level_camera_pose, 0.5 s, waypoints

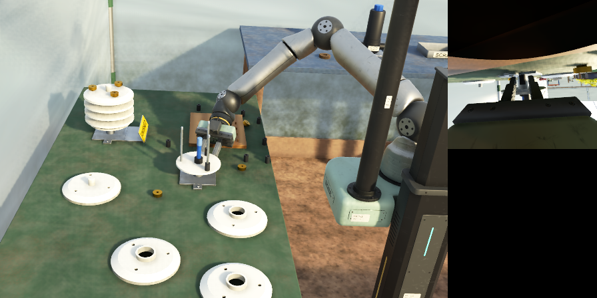R -5 752 1333, -27 47 -84, 95 0 -31, 26. Base. Camera 774, 3 47 88, 100 -6 0
R499688583473547416595500469026 B500500500

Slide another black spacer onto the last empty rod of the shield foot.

R498688580 B499500500
